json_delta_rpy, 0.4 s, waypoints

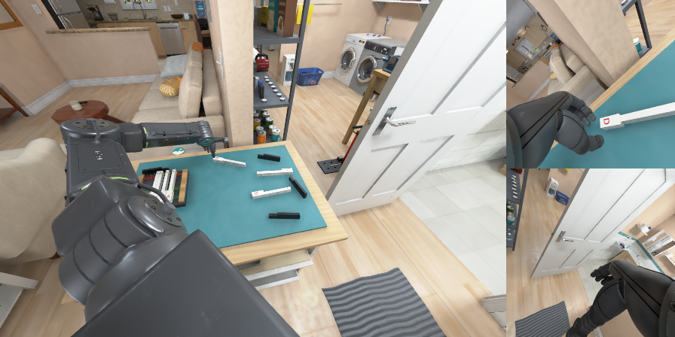R 517 -216 1413, 0 0 -100, 100 0 0, 81, tips 13 -10 103, 18 89 104, 3 90 105, -11 90 102, -24 88 86. L 438 598 910, -1 -1 -100, -60 -80 1, 24, tips 13 -21 104, 17 -58 105, 3 -58 105, -11 -59 103, -23 -60 92. Base. Head 42 46. Camera 113 55 1433, 52 46 -72, 67 -74 0

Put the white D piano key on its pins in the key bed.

{"right": {"position": {"x": -0.1, "y": 0.1, "z": 0.0}}, "left": {"position": {"x": 58.6, "y": -54.8, "z": -22.3}, "rotation": {"roll": 0.3, "pitch": -0.5, "yaw": -24.7}, "thumb": {"thumb_x": 0.1, "thumb_y": 0.2, "thumb_z": 0.0}, "index": {"index_x": 0.0, "index_y": -0.1, "index_z": 0.0}, "middle": {"middle_x": 0.0, "middle_y": -0.1, "middle_z": 0.0}, "little": {"little_x": 0.0, "little_y": -0.1, "little_z": 0.0}}, "base": {"forward": -0.2, "left": 0.1, "turn_left": 0.0}}
